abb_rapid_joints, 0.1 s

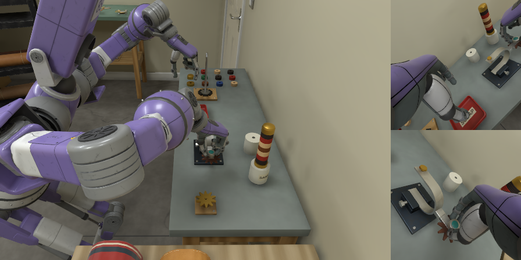R joints 150 36 -111 116 -106 56 -117, 521 -35 96, 0 -1 -100, 91 42 -1, 17, tips 16 31 124, 23 63 125, 6 63 125, -10 41 58. L joints 138 73 -67 126 91 -88 40, 442 235 222, 0 0 -100, -97 26 0, 38, tips 15 -10 125, 15 -83 125, 6 -43 75, -10 -40 66. Torso joints 314. Base. Camera 450 -661 629, 3 81 -59, 100 -2 2
T_ROB_R: MoveAbsJ [150.4,36.1,-111.3,116.4,-106.2,56.0,-116.6], vmax, fine, tool0;
T_ROB_R: g_MoveTo 17.4;
T_ROB_R: Set_thumb [15.5,30.8,123.8];
T_ROB_R: Set_index [23.3,63.3,124.6];
T_ROB_R: Set_middle [5.5,63.1,124.9];
T_ROB_R: Set_ring [-10.1,41.0,58.1];
T_ROB_L: MoveAbsJ [137.8,73.0,-67.1,125.9,91.4,-88.1,39.6], vmax, fine, tool0;
T_ROB_L: g_MoveTo 38.0;
T_ROB_L: Set_thumb [15.3,-10.2,124.6];
T_ROB_L: Set_index [15.2,-83.0,125.5];
T_ROB_L: Set_middle [6.0,-43.5,74.6];
T_ROB_L: Set_ring [-10.2,-40.0,66.1];
Set_torso [314.1];
Set_base [0.0,0.0,0.0];

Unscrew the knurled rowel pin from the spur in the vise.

T_ROB_R: MoveAbsJ [147.3,39.9,-109.1,112.2,-94.0,47.2,-147.2], vmax, fine, tool0;
T_ROB_R: g_MoveTo 2.7;
T_ROB_R: Set_thumb [15.1,41.7,120.8];
T_ROB_R: Set_index [22.8,60.0,123.7];
T_ROB_R: Set_middle [5.6,57.1,122.6];
T_ROB_R: Set_ring [-10.1,41.4,57.2];
T_ROB_L: MoveAbsJ [137.9,73.0,-67.1,125.8,91.5,-88.2,39.5], vmax, fine, tool0;
T_ROB_L: g_MoveTo 38.2;
T_ROB_L: Set_thumb [15.4,-10.0,124.6];
T_ROB_L: Set_index [15.2,-83.2,125.5];
T_ROB_L: Set_middle [6.0,-43.5,74.2];
T_ROB_L: Set_ring [-10.2,-40.0,65.4];
Set_base [-0.1,0.1,0.0];
